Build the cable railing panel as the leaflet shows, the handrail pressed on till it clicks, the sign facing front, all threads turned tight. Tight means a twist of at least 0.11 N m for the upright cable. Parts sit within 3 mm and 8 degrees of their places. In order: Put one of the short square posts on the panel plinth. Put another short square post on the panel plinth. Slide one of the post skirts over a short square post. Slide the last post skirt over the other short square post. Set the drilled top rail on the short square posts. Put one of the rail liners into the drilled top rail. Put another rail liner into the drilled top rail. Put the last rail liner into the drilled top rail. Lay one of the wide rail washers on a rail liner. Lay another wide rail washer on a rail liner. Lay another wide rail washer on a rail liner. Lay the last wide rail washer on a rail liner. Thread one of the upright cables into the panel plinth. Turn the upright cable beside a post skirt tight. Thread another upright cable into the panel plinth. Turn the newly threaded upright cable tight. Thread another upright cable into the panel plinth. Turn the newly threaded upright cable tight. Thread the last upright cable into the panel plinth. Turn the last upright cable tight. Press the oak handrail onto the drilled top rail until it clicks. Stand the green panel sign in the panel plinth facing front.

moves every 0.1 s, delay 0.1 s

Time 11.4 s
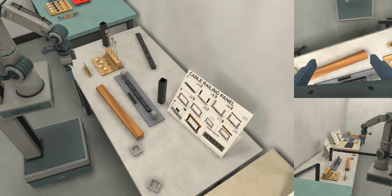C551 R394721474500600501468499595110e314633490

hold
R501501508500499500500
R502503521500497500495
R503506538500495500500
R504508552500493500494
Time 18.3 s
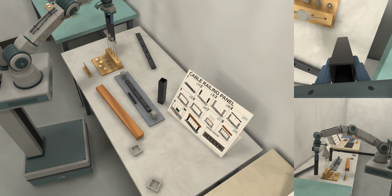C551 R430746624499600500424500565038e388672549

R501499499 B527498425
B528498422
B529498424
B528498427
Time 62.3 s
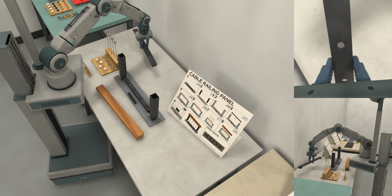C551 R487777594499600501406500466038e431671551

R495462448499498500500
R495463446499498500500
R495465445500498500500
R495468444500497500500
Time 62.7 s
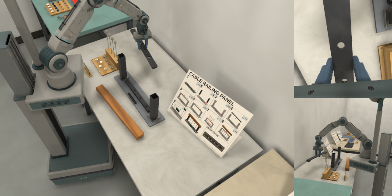C551 R485762572500600500407500463038e427652538

R495470444499496501500
R495471443499496501500
R495472442499495500500e485474468
R494475440500495500500e484477469
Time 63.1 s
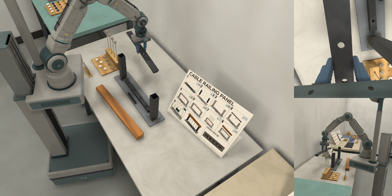C551 R483750549500600500410500457038e422638523

R493479440500496500500
R492484439500497500500
R492489438499497500500
R492497439499497501500
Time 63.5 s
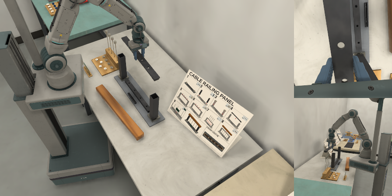C551 R480743524500600501413500451038e416629509

R492504442500497501500
R494508454
R496507468
R498504485499500500500
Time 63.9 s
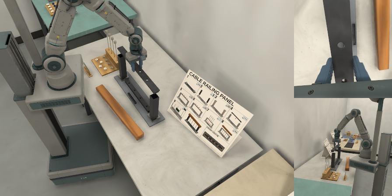C551 R478745502499600501414500448038e415626499

R499500495
hold
hold
R500499500
R500501500
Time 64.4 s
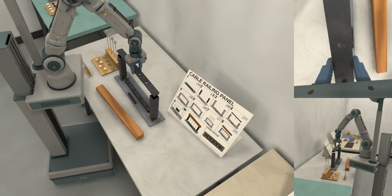C551 R478745500499600500415499448038e415626498

R500503500
R500504500
R500504499
R500504499
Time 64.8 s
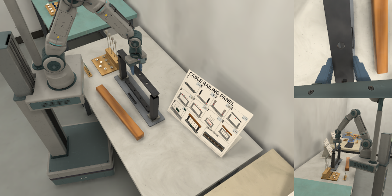C551 R478747500499600500415499448038e416627498

R500504500
R500504500500500499500
R499504500
R499504500
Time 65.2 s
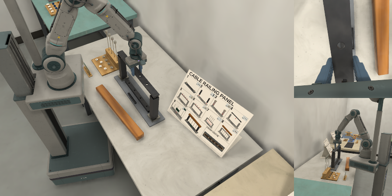C551 R478749499500600500415500448038e418627498

R500504500
R500504500
R500504500
R499504500
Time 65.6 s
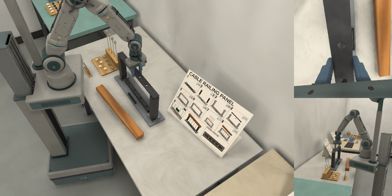C551 R478751499500600500414500448038e419628498

R500504500
R500504499
R500506500
R501499500
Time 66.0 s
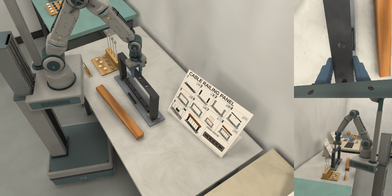C551 R478753499500600500414500448038e420629498

R500499500
hold
hold
hold
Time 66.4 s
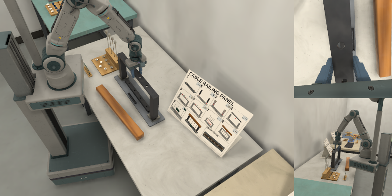C551 R478753499500600500414500448038e420629498

hold
R500499500500500500518
R500500500
hold
hold
